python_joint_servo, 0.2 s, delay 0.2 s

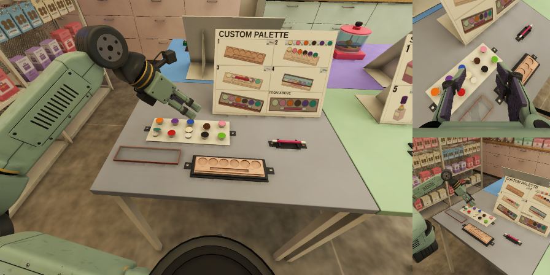R joints -88 91 62 116 62 78 11, 657 96 152, 38 -49 -78, -72 -69 9, 60. Torso joints 563. Camera 236 6 473, 68 5 -73, 7 -100 0
arm.servo_j([-1.536, 1.596, 1.078, 2.027, 1.088, 1.363, 0.194])
arm.gripper.move(0.060)
torso.move(0.563)

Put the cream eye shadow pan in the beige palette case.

arm.servo_j([-1.470, 1.764, 1.199, 1.990, 1.148, 1.356, -0.066])
arm.gripper.move(0.040)
